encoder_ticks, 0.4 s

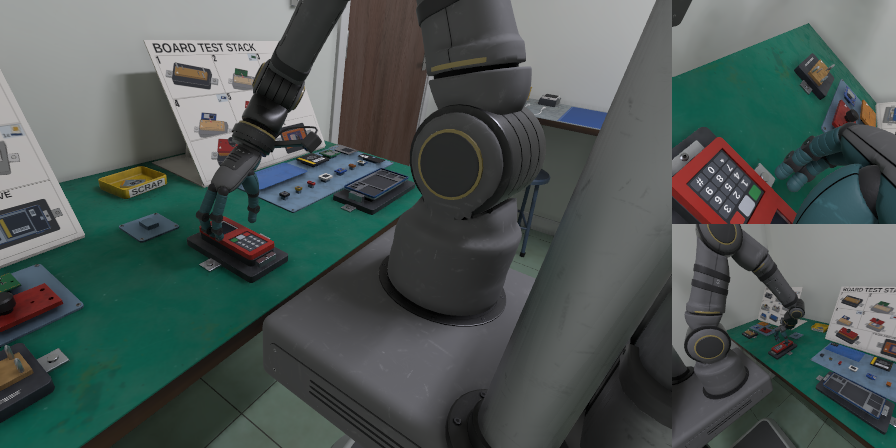R joints 9 17 1 126 47 54 -133, 363 60 51, 0 0 -100, -1 100 0, 55, tips 13 5 105, 18 73 105, 4 73 105. Torso joints 508. Base. Camera -38 381 341, 49 -72 -49, -80 -60 9
2150,2243,2057,3487,2581,2661,533,55,13,5,105,18,73,105,4,73,105,508,0,0,2048

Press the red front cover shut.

2149,2255,2057,3473,2580,2662,535,27,13,21,105,18,58,106,4,60,105,508,0,0,2048
